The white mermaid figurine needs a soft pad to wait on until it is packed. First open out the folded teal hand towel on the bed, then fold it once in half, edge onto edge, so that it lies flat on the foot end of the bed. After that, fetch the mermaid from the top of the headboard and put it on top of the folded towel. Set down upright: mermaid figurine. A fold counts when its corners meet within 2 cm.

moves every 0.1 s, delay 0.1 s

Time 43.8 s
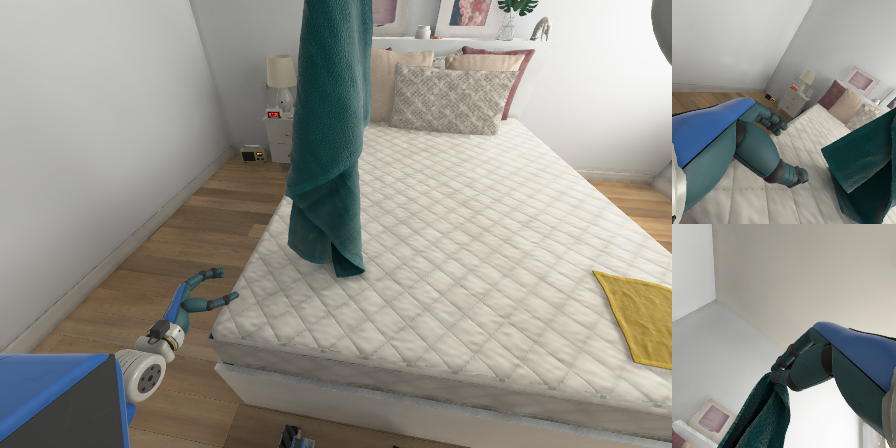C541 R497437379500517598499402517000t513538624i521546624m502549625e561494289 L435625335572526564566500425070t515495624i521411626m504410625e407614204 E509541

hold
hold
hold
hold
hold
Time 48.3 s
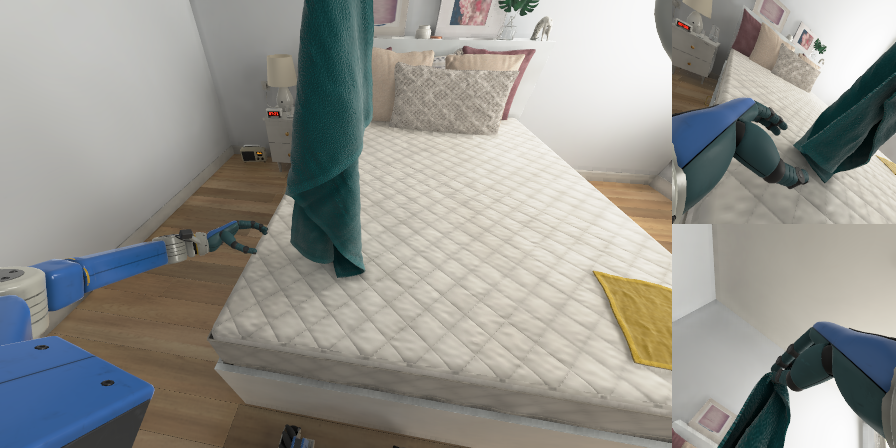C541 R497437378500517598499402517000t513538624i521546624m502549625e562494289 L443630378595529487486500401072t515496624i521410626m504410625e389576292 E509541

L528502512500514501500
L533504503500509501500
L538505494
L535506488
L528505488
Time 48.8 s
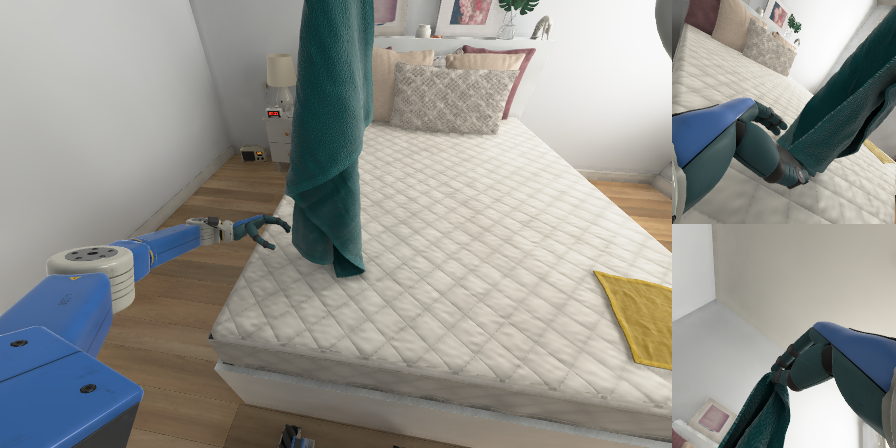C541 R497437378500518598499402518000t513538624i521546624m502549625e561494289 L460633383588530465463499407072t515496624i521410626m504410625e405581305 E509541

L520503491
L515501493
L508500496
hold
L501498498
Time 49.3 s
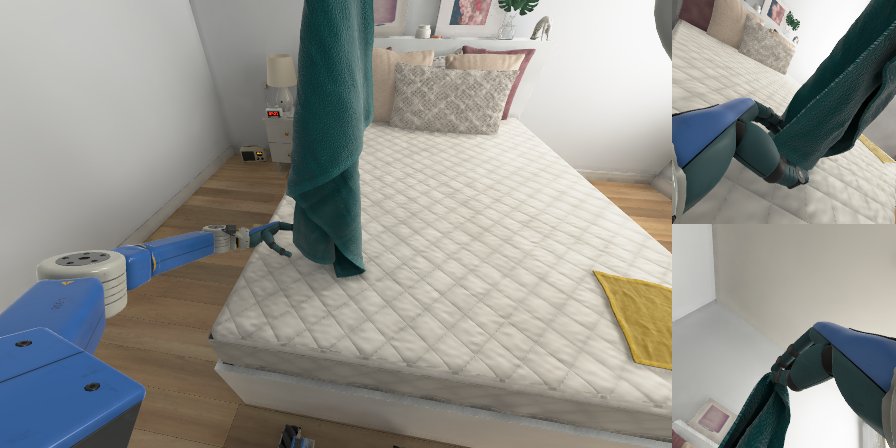C541 R497437378500517598499402517000t513538624i521546624m502549625e561494289 L470635379589530465464499407072t515496624i521410626m504410625e403582304 E509541

hold
hold
hold
hold
hold
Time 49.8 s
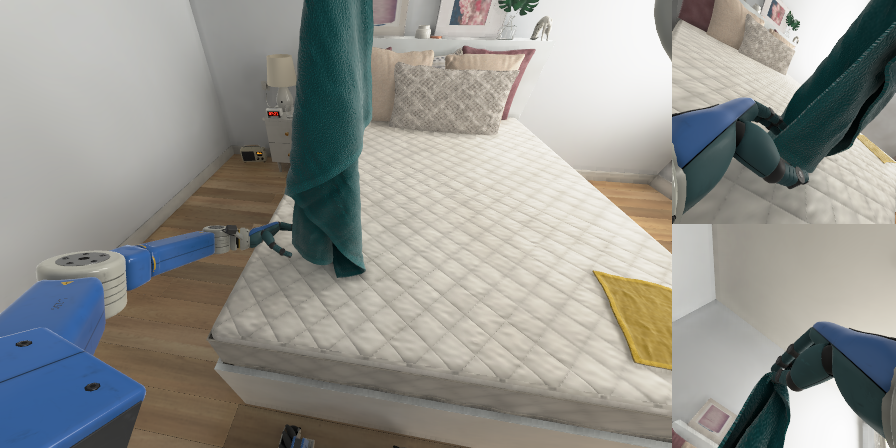C541 R497437378500517598499402517000t513538624i521546624m502549625e562494289 L470635379589530465464500407072t515496624i521410626m504410625e403582304 E509541

hold
hold
hold
hold
hold
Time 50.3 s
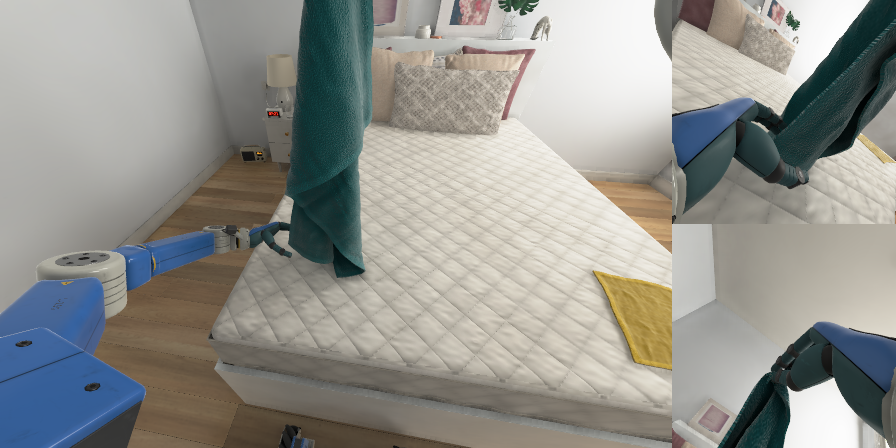C541 R497437378500517598499402517000t513538624i521546624m502549625e562494289 L470635379589530465464500407072t515496624i521410626m504410625e403582304 E509541

hold
hold
hold
hold
Lt500498500m500501500
L503498498t500494500i500503499m500505500
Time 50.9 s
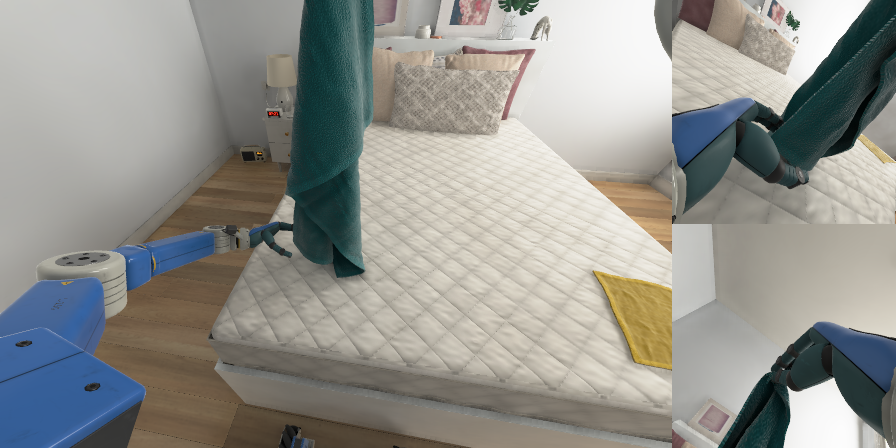C541 R497437378500517598499402517000t513538624i521546624m502549625e562494289 L470635379589530465464500407072t515496624i521410626m504410625e403582304 E509541

L506498497
L505498497t500494500i500504500m500505500
Lt500495500i500506500m500505500
Lt500495500i500506500m500505500
Lt500496500i500505500m500505500
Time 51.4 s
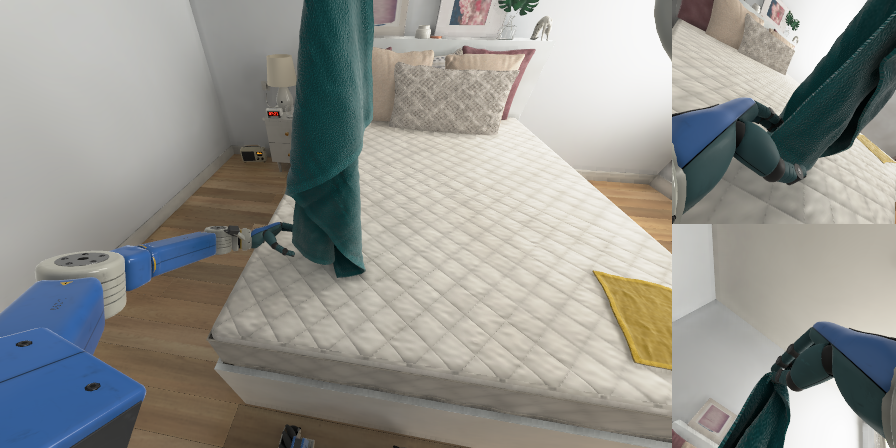C541 R497437378500517598499402517000t513538624i521546624m502549625e561494289 L471635378589530465464500407060t515490624i521415625m504415625e403582304 E509541

Lt500496500i500505500m500505500
Lt500496500i500505500m500505500
Lt500496500i500505500m500505500
Lt500496500i500505500m500505500
Lt500496500i500504500m500505500
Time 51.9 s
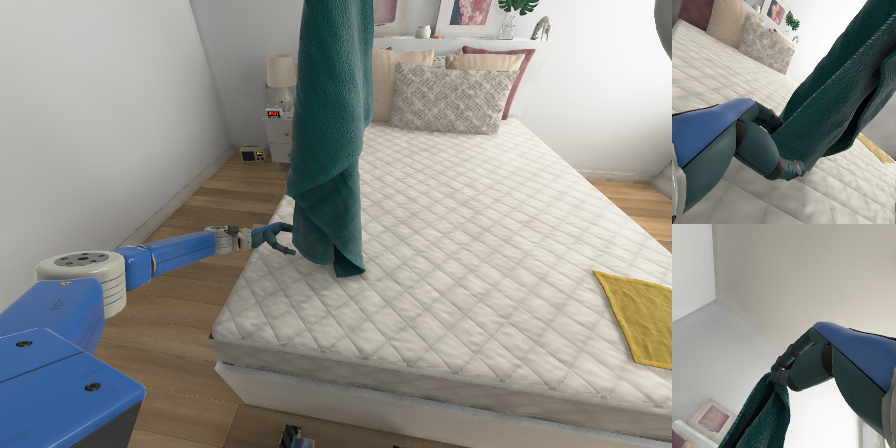C541 R497437378500517598499402517000t513538624i521546624m502549625e561494289 L471635378589530465464500407046t515484624i521423625m504423625e403582304 E509541

Lt500496500i500504500m500505500
Lt500496500i500504500m500505500
Lt500496500i500504500m500505500
Lt500496500i500504500m500505500
Lt500496500i500504500m500505500
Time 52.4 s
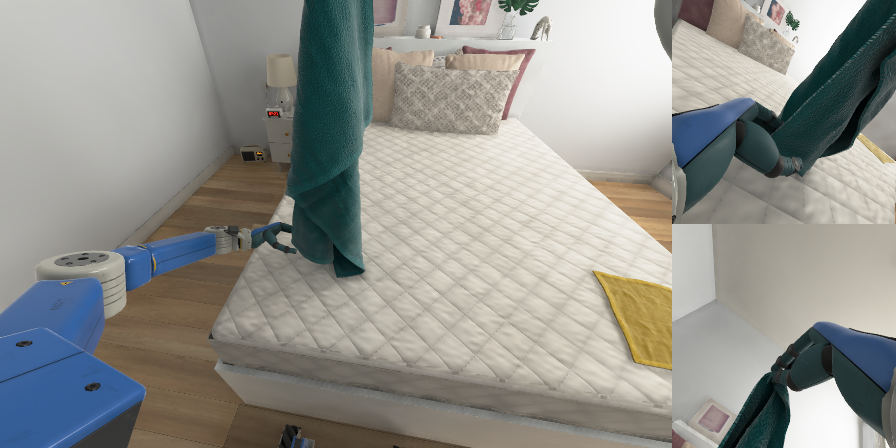C541 R497437378500517598499402517000t513538624i521546624m502549625e562494289 L471635378589530465464500407033t515478624i521430625m504431625e403582304 E509541

Lt500496500i500504500m500505500
Lt500496500i500504500m500505500
Lt500496500i500504500m500505500
Lt500496500i500504500m500505500
Lt500496500i500504500m500505500
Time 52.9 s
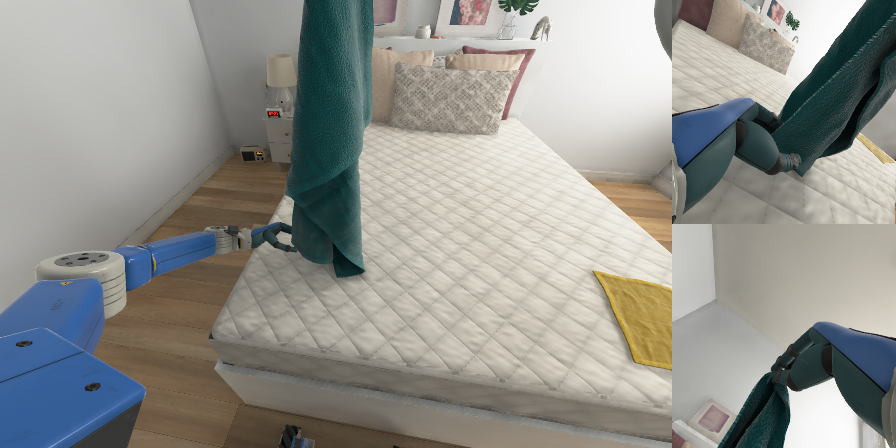C541 R497437378500517598499402517000t513538624i521546624m502549625e562494289 L471635378589530465464500407021t515473624i521435625m504438625e403582304 E509541

Lt500496500i500504500m500505500
Lt500496500i500504500m500505500
Lt500495500i500504500m500505500
Lt500495500i500505500m500505500
Lt499495500i500505500m500504500
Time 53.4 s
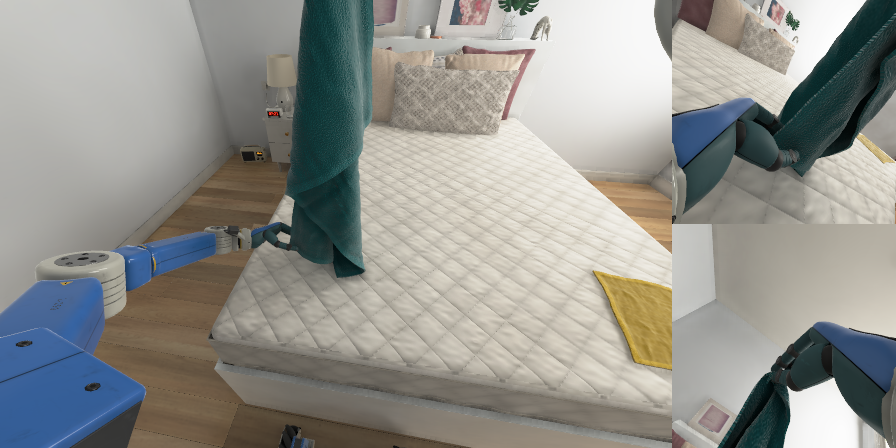C541 R497437378500517598499402517000t513538624i521546624m502549625e562494289 L471635378589530465464500407009t516467624i521441625m504446625e403582304 E509541

Lt499495500i500505500m500505500
Lt500495500i500505500m500505500
Lt500494500i500505500
Lt500493499i500506499
Li500506498m500504498
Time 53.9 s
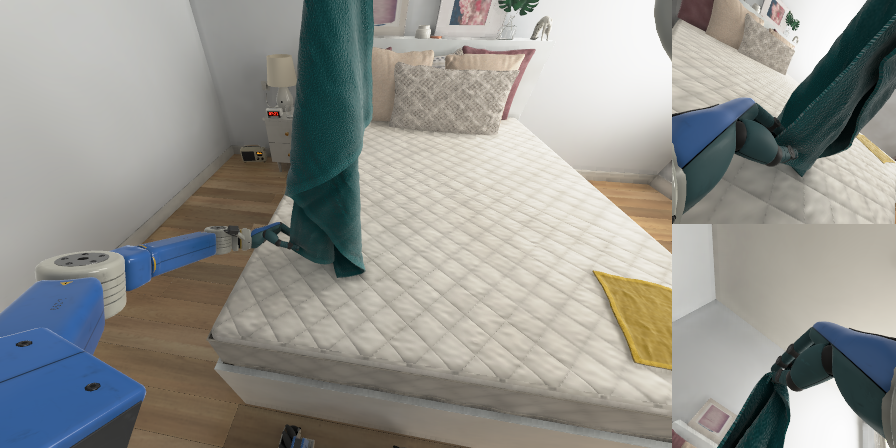C541 R497437378500517598499402517000t513538624i521546624m502549625e562494289 L471635378589530465464500407000t515463625i521447626m504450627e403582304 E509541

Lt502478491i499514494m501509495
Lt504465483i497522489m501514492
Lt505458477i496526486m501516490
hold
Lt505460478m501515491
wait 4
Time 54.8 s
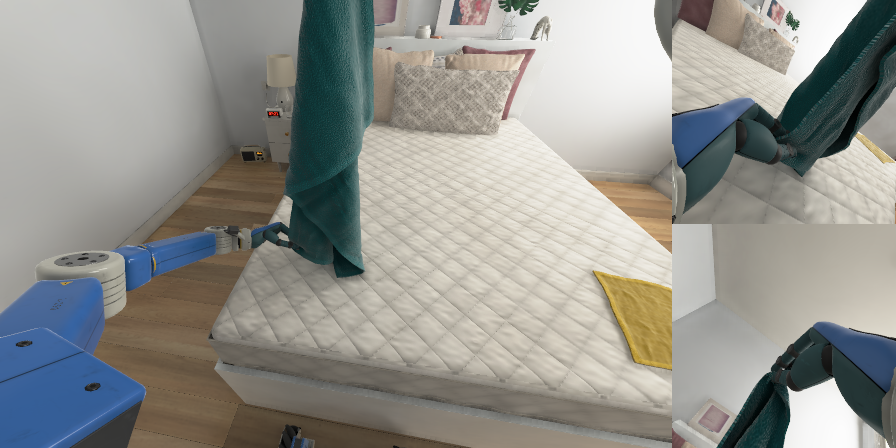C541 R497437378500517598499402517000t513538624i521546624m502549625e562494289 L471635378589530465464500407000t515460625i522450625m504452626e403582304 E509541

hold
R504499498 L499496498500496500500
R506500498499500501500 L497495496500492500500
R509501498 L494494495500487501500
R510502497499500500500 L493492494500484501500
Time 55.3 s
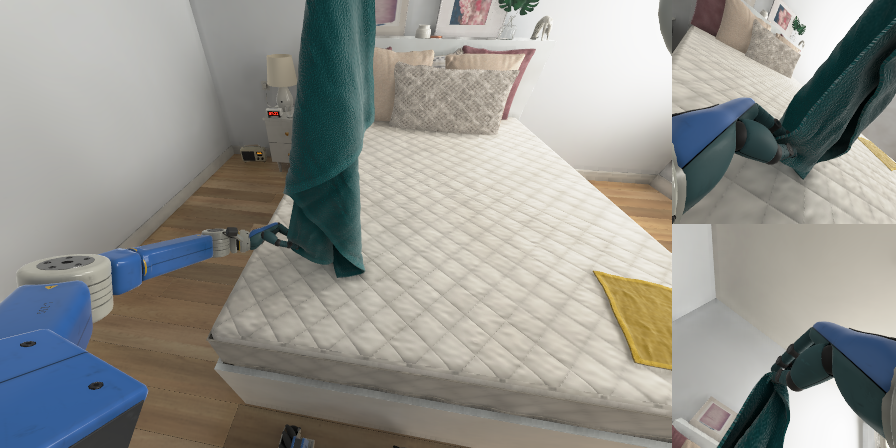C541 R498438378499519598500402519000t513538624i521546624m502549625e562494289 L470635378591530472471499404000t515460625i522450625m504452626e400581301 E509541

R512503497499500500500 L492491493500482501500
R513503498498500500500 L493491493500482501500
R513504499498500500500 L493491493500481501500
R513504498498500500500 L494491493500481500500
R512503498498500500500 L494492493500481500500
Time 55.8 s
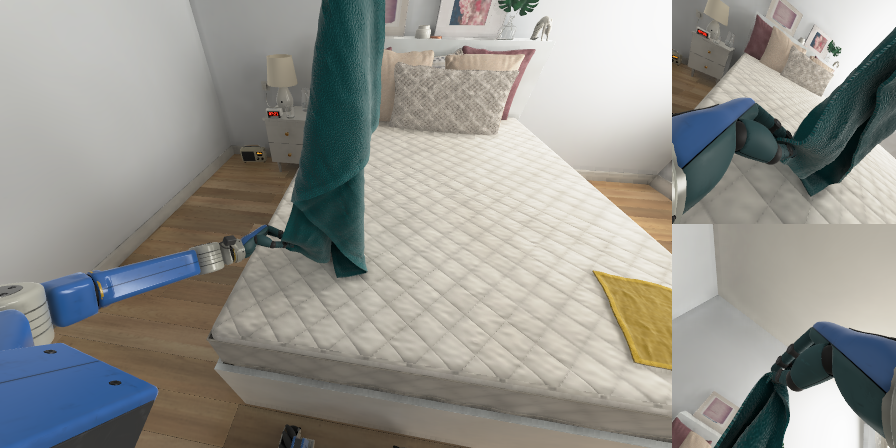C541 R504441379499522598500402522000t513538624i521546624m502549625e568496289 L466631376595532504505499400000t514460625i522450625m504452626e386581287 E509541

R512502498498501500500 L494492493500481501500
R512503498 L493492493500481501500
R513503498499500500500e510501498 L493491493500481501500
R513504499498500500500e510500497 L493491494500481501500
R513503498498500500500 L494491495500481501500
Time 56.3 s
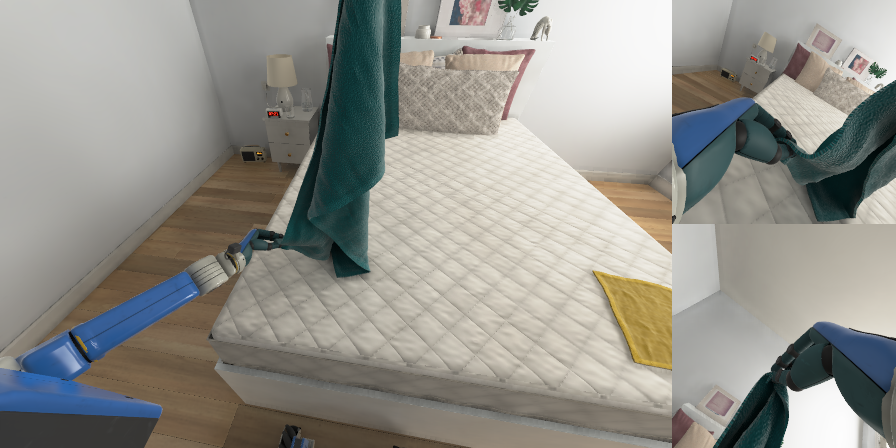C541 R510443379500525597500403525000t513538624i521546624m502549625e574496289 L462627374587534536538498408000t514460625i522450625m504452626e385598267 E509541

R513503498498500500500 L494491495500481501500e525536476
R513504499498500501500 L495490495500481501500e528533480
R514505499498500501500 L495489495500480501500e532531484
R513505499498500500500 L496489496500481500500
R515504499 L496489497500481501500
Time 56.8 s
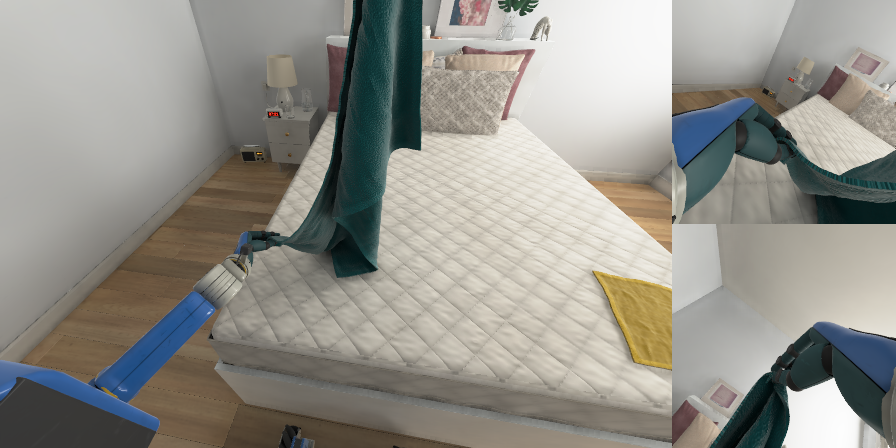C541 R517447379500529596500404529000t513538624i521546624m502549625e579498288 L458623373568536563568499427000t514460625i522450625m504452626e398617254 E509541

R514504498498500500500 L496488497500481501500
R515505498498501500500 L497488497500481501500
R516505499498501500500 L497487498500481501500e535516506
R516506499t507538480 L498486500500481501500e534512511
R517506499498500500500 L498486500500482502500e531509513
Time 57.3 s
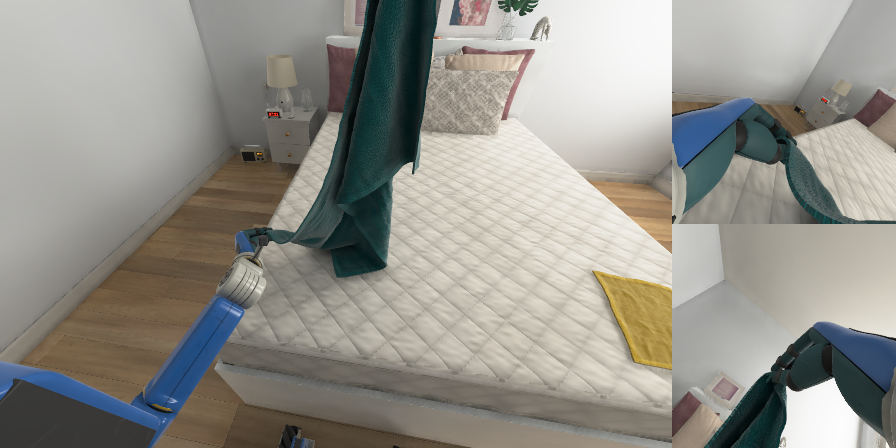C541 R524451380501532595500405532000t513538624i521547624m502549625e585499287 L454617373542537583589500455000t514460625i522451625m504452626e417628253 E509541

R521508499497500500500 L496483502501489505500e515502514
R526510500495500500500 L493479503501498509500
R529513500494500500500 L491474505500505513500
R532515500494500500500 L491470507500509515500
R535516501493500500500e523507488 L491467509500511516500
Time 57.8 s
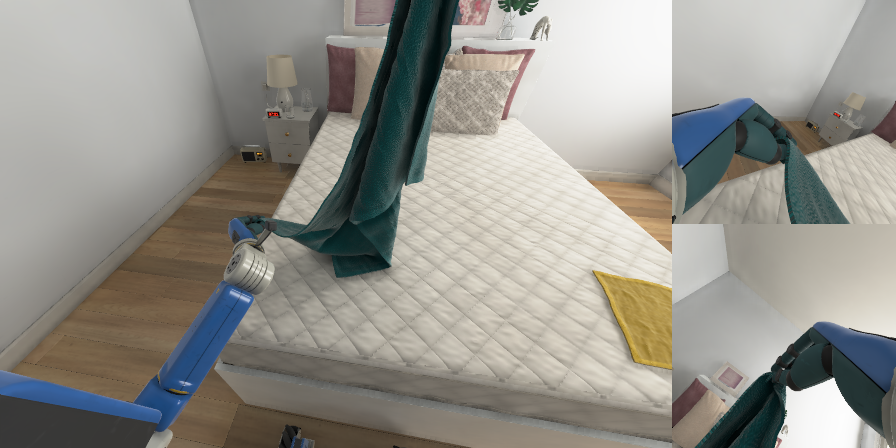C541 R537458380501540592500408540000t513539624i521547624m502550625e594503284 L450608375529542586592514462000t514460625i522451625m504452626e420628260 E509541

R537517502493500501500e522507487 L491467510500511516500
R538518501493500500500e522509487 L492465511501511515500e466473521
R538519501493500500500e521510488 L492463513501511515500
R539519502494500500500e520510487 L492462514500511516500
R539521502494500500500 L493463514500511516500
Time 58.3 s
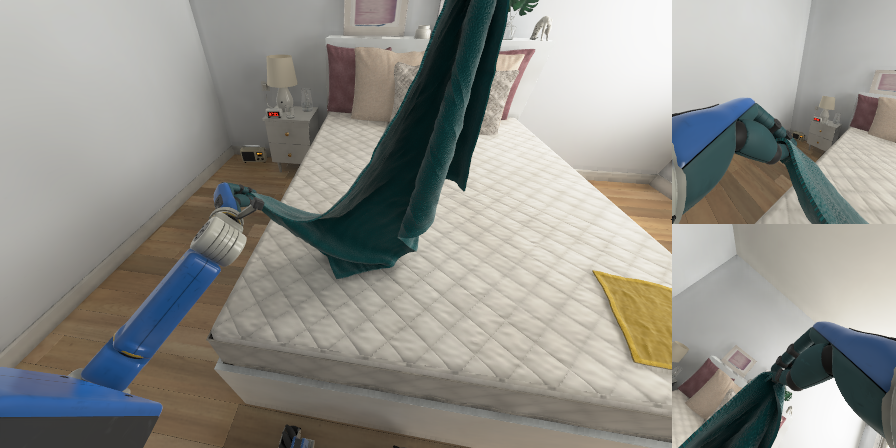C541 R557468382500551586501414551000t513539624i521547624m502550625e606507277 L445590382533551580574538445000t514460625i522451625m504452626e403615270 E509541

R539522502493500500500 L493463515500511515500
R538522502493500500500 L494463515500511515500
R539524502493501500500 L494462517500511516500e477456518
R539527503494500500500 L493462518501511516500e479454516
R540530503494500500500 L493460519501511515500
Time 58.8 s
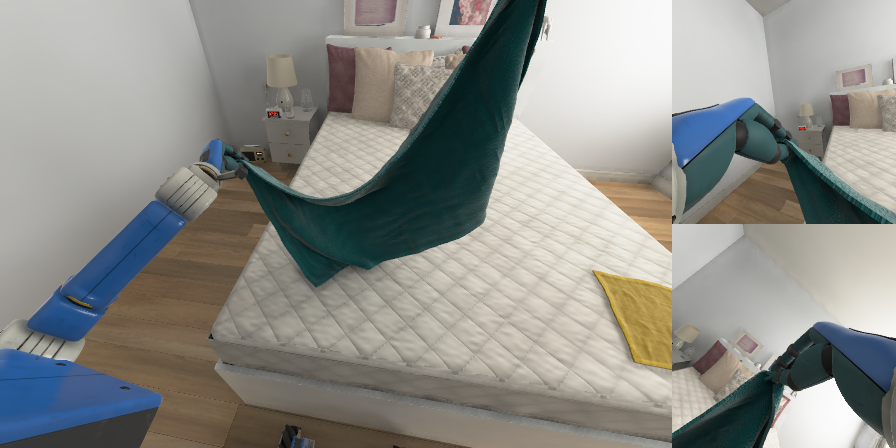C541 R577482384501561579501421561000t513539624i521547624m502550625e616513270 L442571391532561573548556432000t514459625i522451625m504452626e390595281 E509541

R542532503494500500500 L493459521500511515500
R542533503495500500500 L493458522500511515500
R542535504495500501500e512513487 L493458523500510515500
R540537504495500501500e510510489 L493459523500510515500
R539537503495501500500 L494460523500511514500
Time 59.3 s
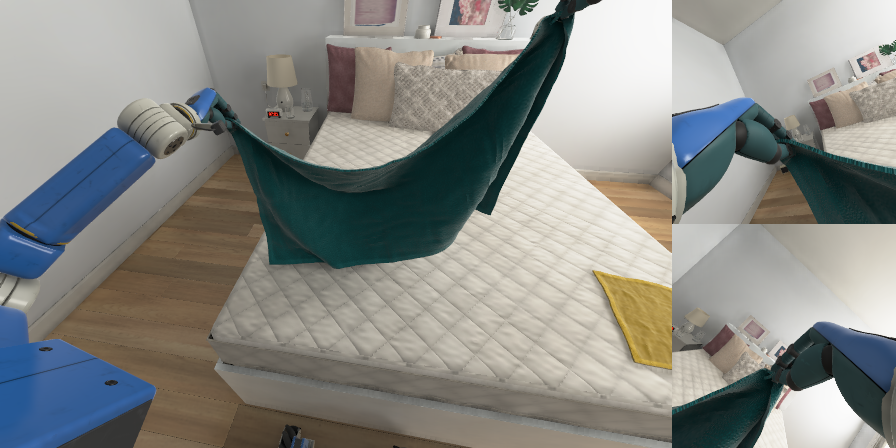C541 R599502387500569573501427569000t513539624i521547624m502550625e624520263 L438551403527569567516565426000t514459625i522451625m504452626e384570289 E509541

R539537503495501499500 L494460523501511514500
R538536503495500500500 L493461523501510515500
R533531503495500500500 L495466520501509513500
R528527503496500500500 L496470517500508511500
R521519502497500500500 L497477512500506509500
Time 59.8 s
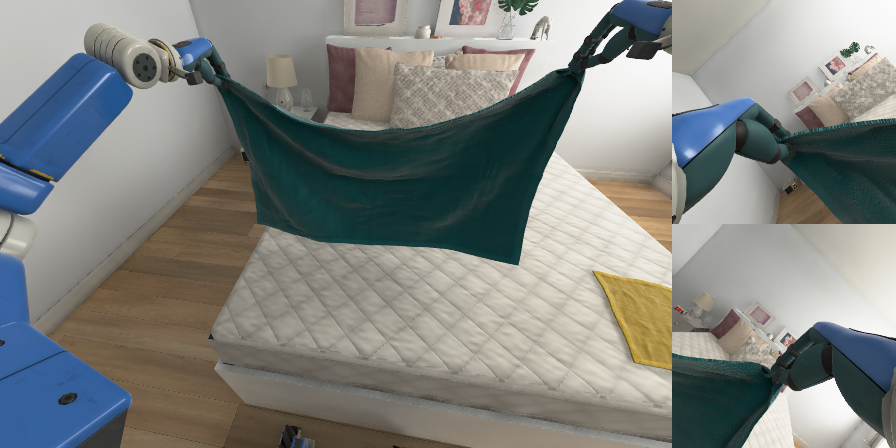C541 R618521389500575566501434575000t513539624i521547624m502550625e627526260 L434532415521575563487566426000t514459624i522451625m504452626e389551299 E509541

R515513500498500500500 L497483508501504506500
R507505499 L498491503501502503500
hold
hold
hold
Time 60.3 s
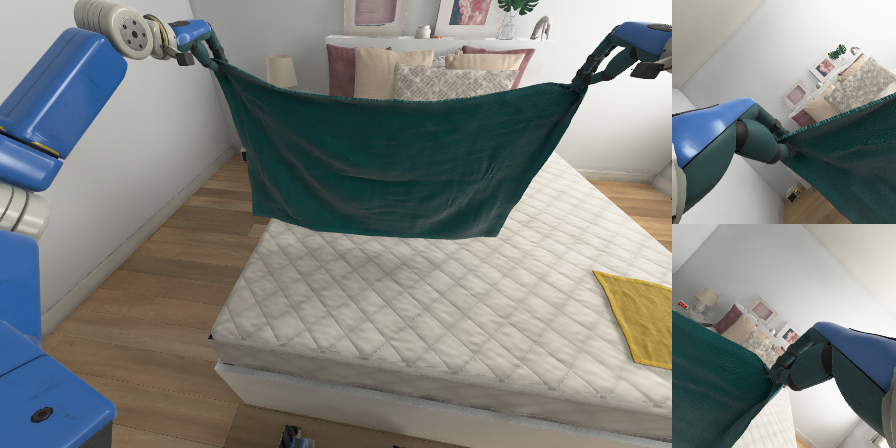C541 R624527390500576565501435576000t513539624i521547624m502550625e628529260 L433527419518576562478565427000t514459624i522451625m504452626e394547304 E509541

hold
L500498499
hold
hold
hold
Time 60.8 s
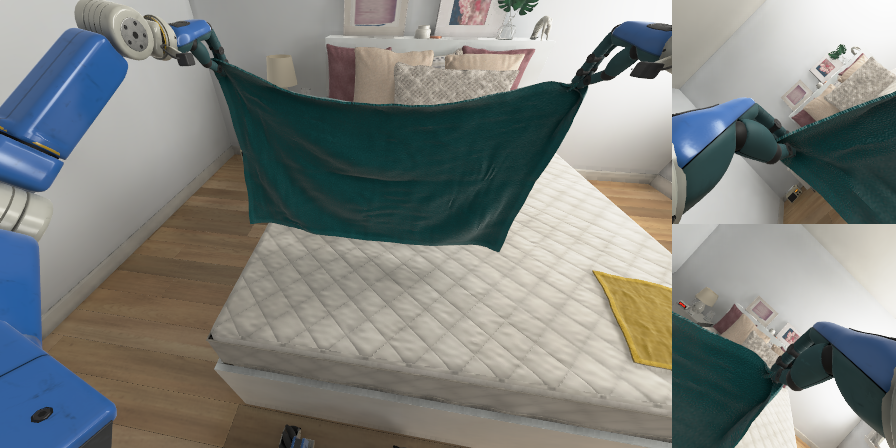C541 R624527390500576565501435576000t513539624i521547624m502550625e628529260 L433527419518576562478565427000t514459624i522451625m504452626e394547304 E509541

hold
R500498498 B501496500
B502486501
B504471502
B506457503
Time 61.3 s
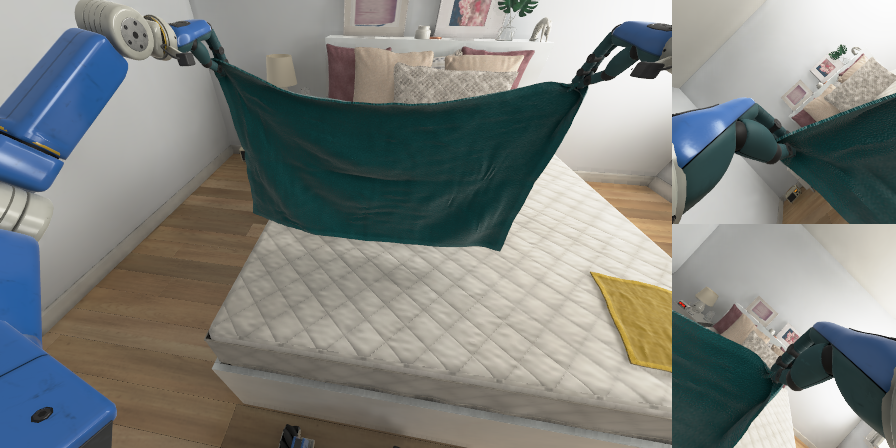C541 R624526390501576565501435576000t513539624i521547624m502550625e629529260 L434528419519576562479565427000t514459624i522451625m504452626e395547304 E509541

B508447503
B509443503
B509445503
B507452503
L492500499500500500500 B506463502
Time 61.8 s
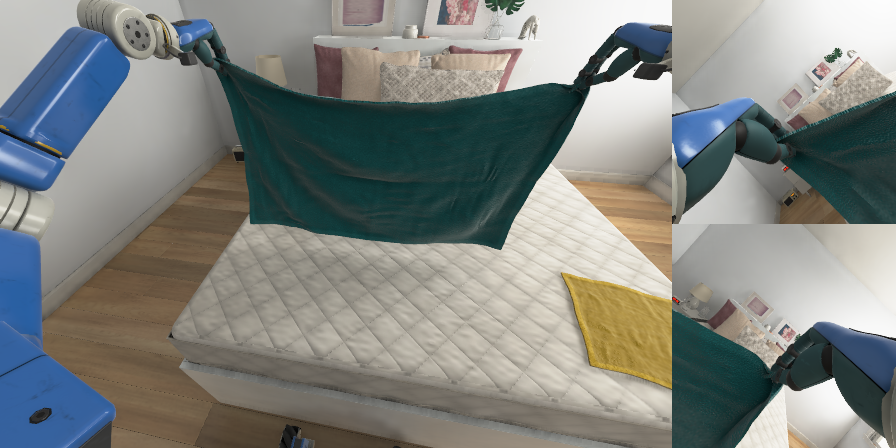C541 R625528389499576565502435576000t513539624i521547624m502550625e624529260 L434526419518576562477565427000t514459624i522451625m504452626e390547304 E509541

B504476501
hold
hold
hold
hold
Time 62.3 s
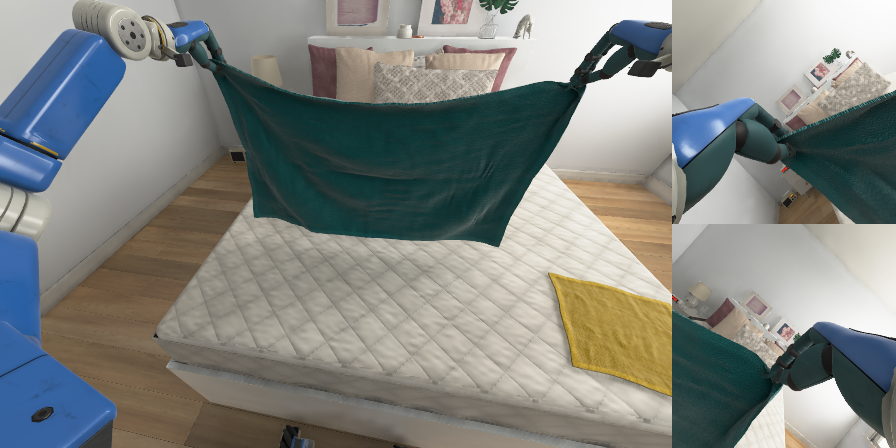C541 R623527390500576565501435576000t513539624i521547624m502550625e627529261 L432527419518576562478564427000t514459624i522451625m504452626e392547304 E509541

hold
hold
hold
hold
hold
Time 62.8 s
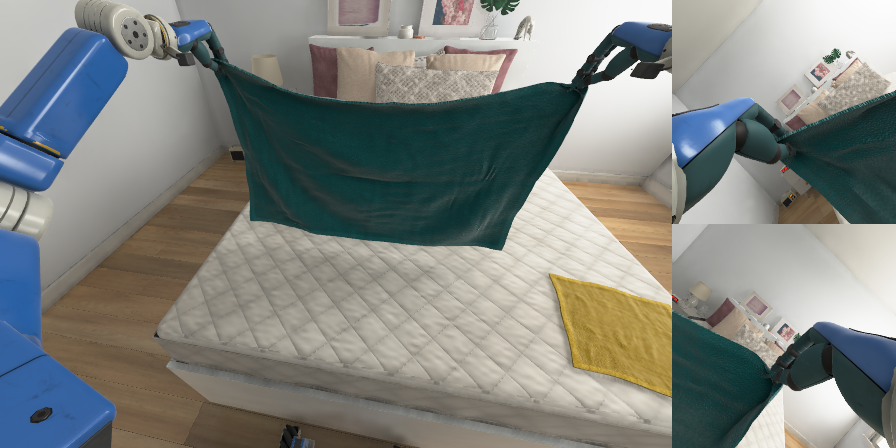C541 R624527390500576565501435576000t513539624i521547624m502550625e628529260 L433527419518576562477564427000t514459624i522451625m504452626e393547304 E509541

hold
hold
hold
hold
L500498498
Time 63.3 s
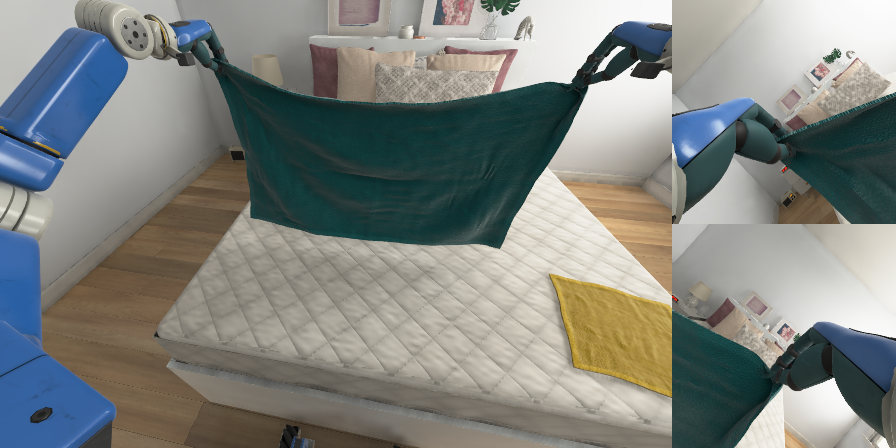C541 R624527390500576565501435576000t513539624i521547624m502550625e628529260 L433527419518576562478564427000t514459624i522451625m504452626e394547304 E509541

hold
hold
hold
hold
hold
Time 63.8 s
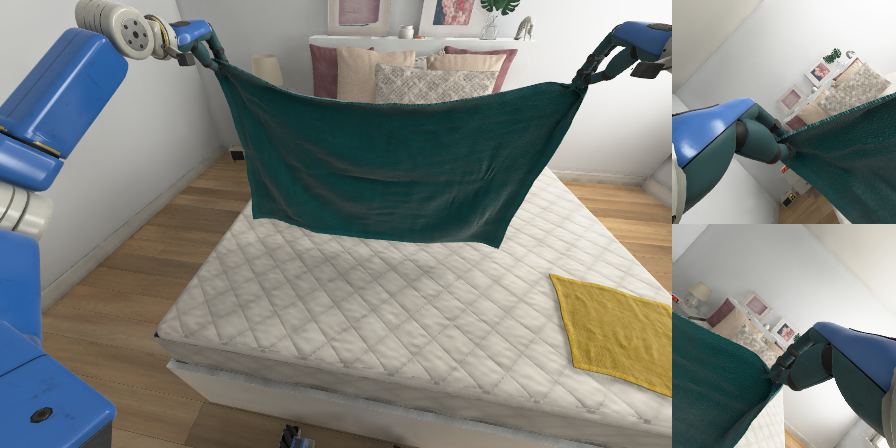C541 R624527390500576565501435576000t513539624i521547624m502550625e628529260 L433527419518576562478564427000t514459624i522451625m504452626e394547304 E509541

hold
hold
hold
hold
hold
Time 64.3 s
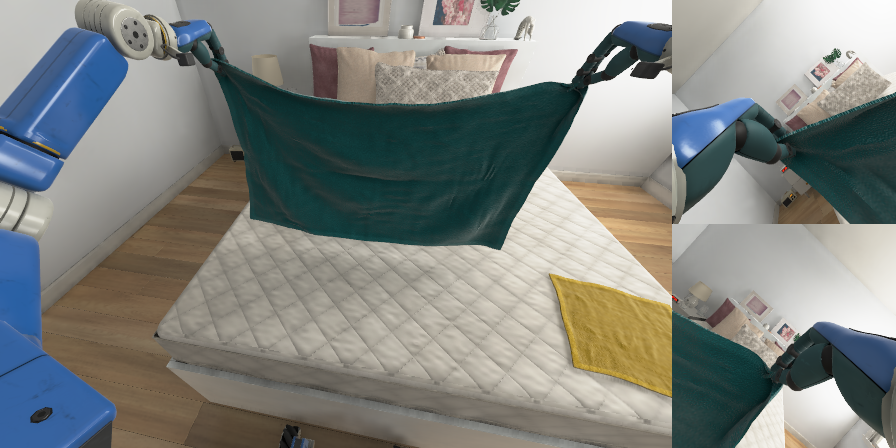C541 R624527390500576565501435576000t513539624i521547624m502550625e628529260 L433527419518576562478564427000t514459624i522451625m504452626e394547304 E509541

hold
hold
hold
hold
hold
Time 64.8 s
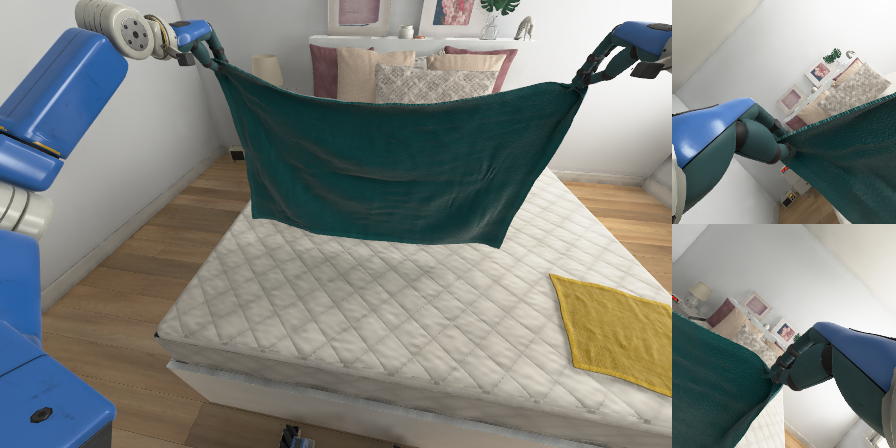C541 R624527390500576565501435576000t513539624i521547624m502550625e628529260 L433527419518576562478564427000t514459624i522451625m504452626e394547304 E509541

hold
hold
hold
hold
hold
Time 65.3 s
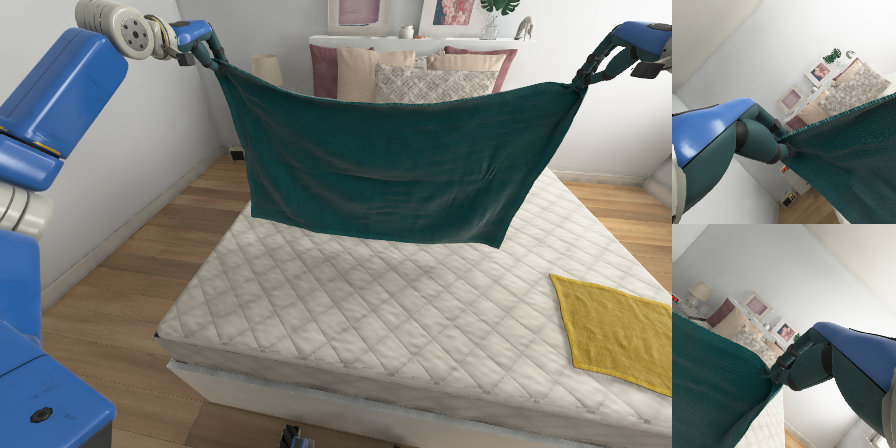C541 R624527390500576565501435576000t513539624i521547624m502550625e628529260 L433527419518576562478564427000t514459624i522451625m504452626e394547304 E509541

hold
hold
hold
hold
hold
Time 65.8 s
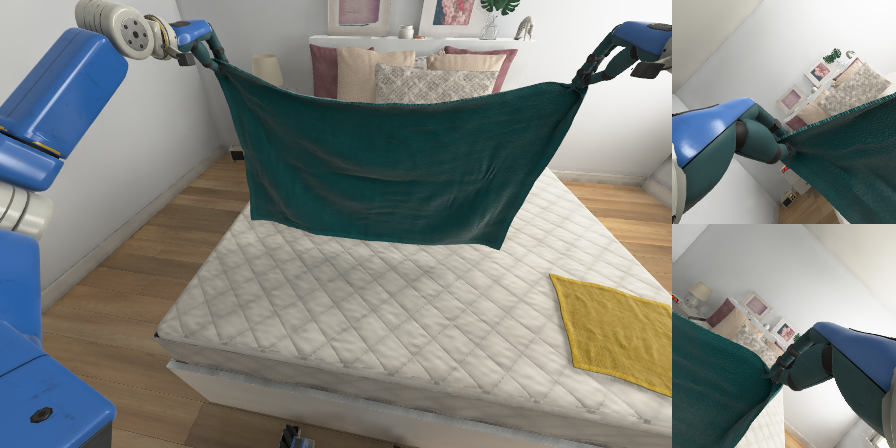C541 R624527390500576565501435576000t513539624i521547624m502550625e628529260 L433527419518576562478564427000t514459624i522451625m504452626e394547304 E509541

hold
hold
R501501508501500500500 L500501508502500500500
R503504519503500500500 L500505519503500499500
R505509531504500499500 L501510531504500499500
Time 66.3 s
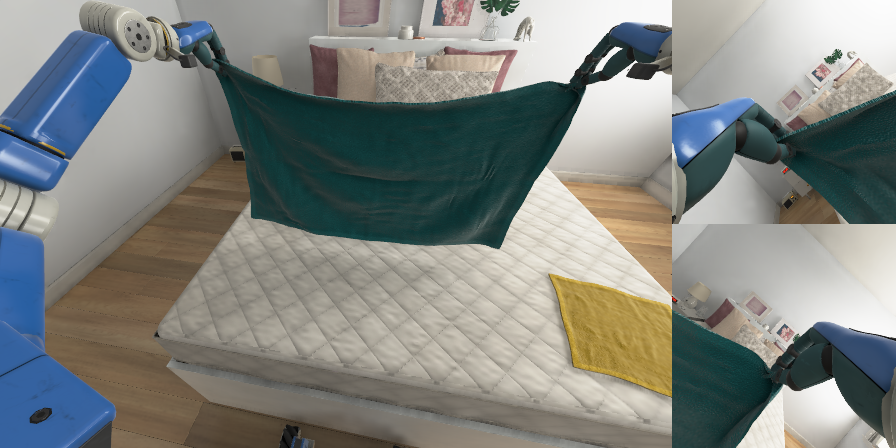C541 R624527392500576566501434575000t513539624i521547624m502550625e628530262 L434528422518575563478566428000t514459624i522451625m504452626e395547305 E509541

R506513539506500499500 L502513539506500498500
R507517542507500499500 L502517542507500497500
R507522539507501499500 L500521539507500498500
R505532525503501499500 L499531526503499500500
R503540510498501500500 L498539510499499501500
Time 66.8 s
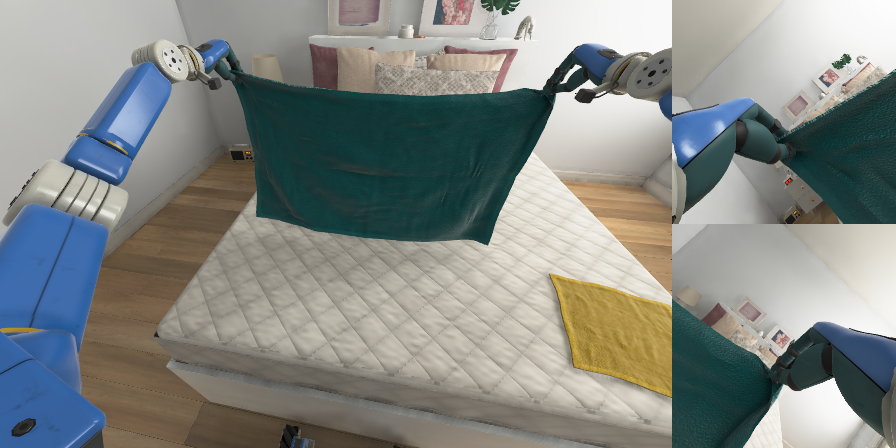C541 R627537413500569573501427569000t513539624i521547624m502550625e618539279 L434538442521568570480573434000t514459625i522451625m504452626e410551315 E509541

R501540492496500500500e506514494 L495542492496500501500
R498539479495500499500e517505482 L495540479495500501500
R496538471494500500500e520498473 L494539471494500502500
R495537467493500500500e519495472 L494536468493500503500
R495537466492500500500 L494537467493500503500
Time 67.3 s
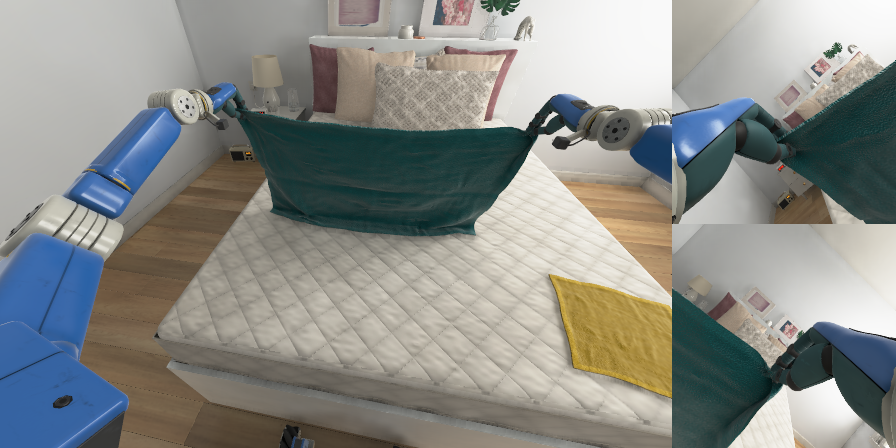C541 R627560406501575566501434575000t513539624i521547624m502550625e623544275 L432561436519575564479566428000t514459624i522451625m504452626e404561311 E509541

R495536466492500500500 L494535466493500502500e472510475
R494536464492500500500 L494536465493500502500
R494535464493500500500 L494535464493500502500
R495535464493500500500 L494535464492500502500
R495536465492500500500 L494535465492500502500
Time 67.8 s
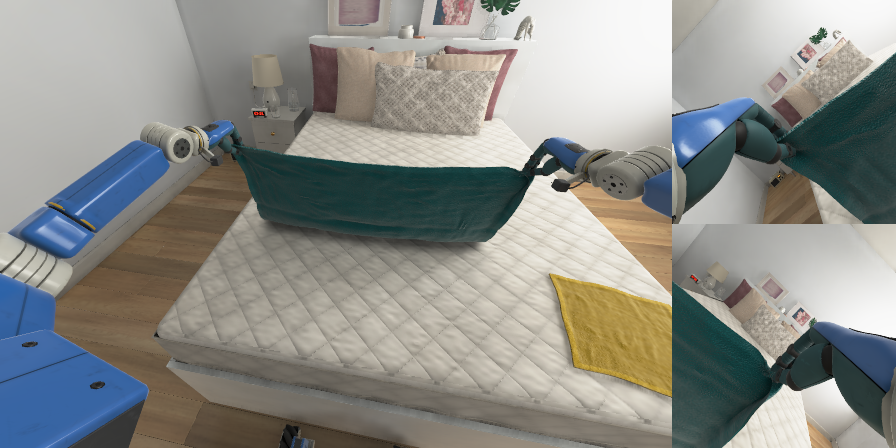C541 R625580389501583556500444583000t513539624i521547624m502550625e631546261 L429581418516583554477556421000t514459624i522451625m504452626e390568297 E509541

R495536465492501500500 L494536466493501502500
R495535465492500500500 L494535466493501502500
R496536465492500500500 L494535465493500502500
R496535465493500500500 L494535465493500502500
R495535465493500500500 L494535465492500502500
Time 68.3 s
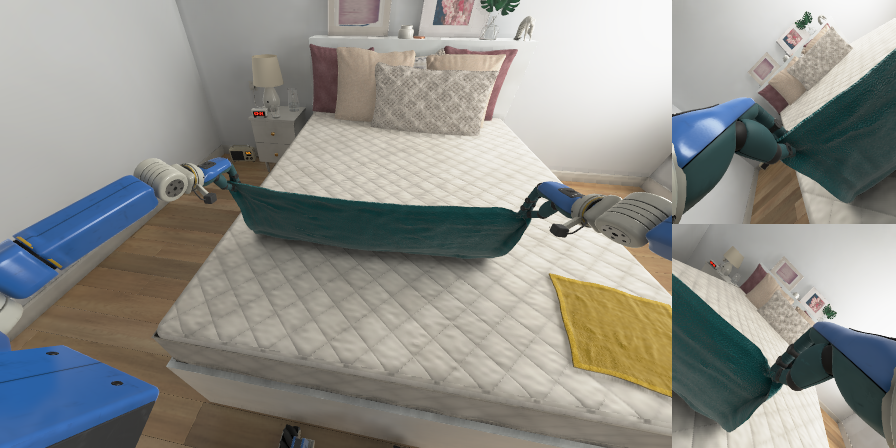C541 R622600371501590544501456590000t513539624i521547624m502550625e635549249 L427601400513589543475545415000t514459624i522451625m504452626e381571284 E509541

R495534464493501500500 L494534464493500502500
R495534463494501500500 L493534463494499502500
R495532462496501500500 L493533463496498502500
R494531462497502500500 L494531463497498501500
R495531461497502500500 L494531462497499501500
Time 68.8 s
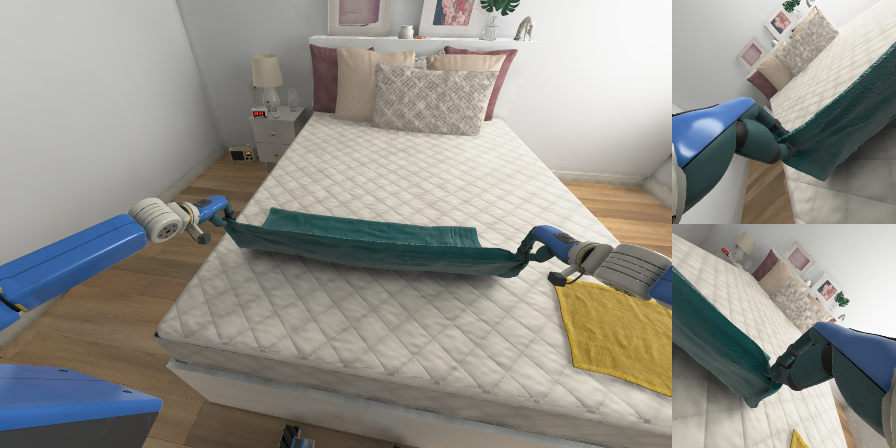C541 R620619352501594535502465593000t513539624i521547624m502550625e638552238 L423619382509593535475536410000t514459624i522451625m504452626e375573271 E509541

R495531461497502500500 L493531461497499501500
R495531461497502500500 L493531462497498501500
R494532460497501500500 L494532462497498501500
R494531461497501500500 L494531462497499501500
R495530462497502500500e499508480 L494530463497499500500
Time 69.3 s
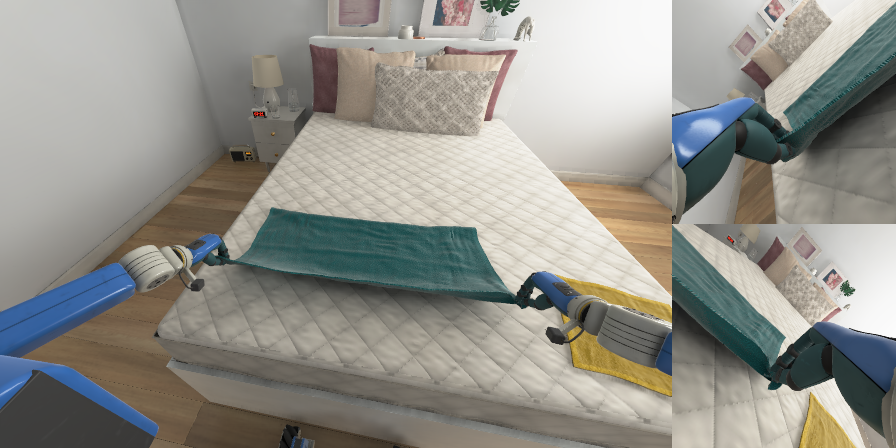C541 R617637331502595531505469595000t513539624i521547624m502550625e638558225 L420637362507595530477531408000t514459624i522451625m504452626e371579255 E509541

R495531461497502500500 L493531463497498501500
R495530463497502500500 L493529464497498501500
R496529465497502500500 L494528466497498501500
R496524471498502500500 L495524472498498501500
R497519476498503500500 L496520478498497500500
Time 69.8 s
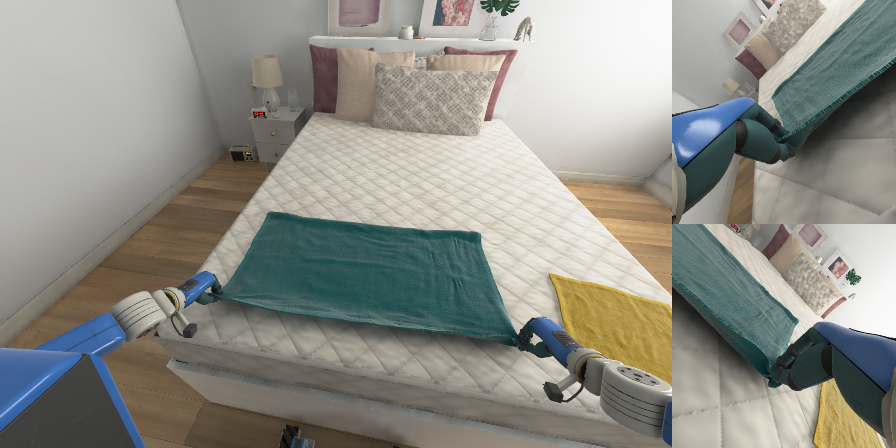C541 R614653312502597526508474596000t513539624i521547624m502550625e637564214 L417653343505597525480526406000t514459624i522451625m504452626e372585239 E509541

R498514483 L497514484
R499509489 L497509490
R501504494499501500500 L498504495500499501500
hold
hold
